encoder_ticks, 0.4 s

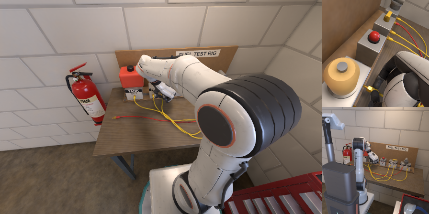R joints -18 2 109 -53 82 102, 566 61 904, 24 20 -95, 0 -98 -21, 0, tips 23 52 155, 26 77 158, 9 64 87, -15 62 78, -32 60 71. Torso joints 341. Base. Camera 19 146 1408, 68 -9 -73, -14 -99 0
1841,2069,3287,1442,2981,3204,0,23,52,155,26,77,158,9,64,87,-15,62,78,-32,60,71,341,0,0,2048

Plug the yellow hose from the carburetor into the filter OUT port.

1842,2075,3278,1441,2981,3201,0,30,82,136,32,49,138,9,64,89,-15,62,78,-31,60,72,341,0,0,2048
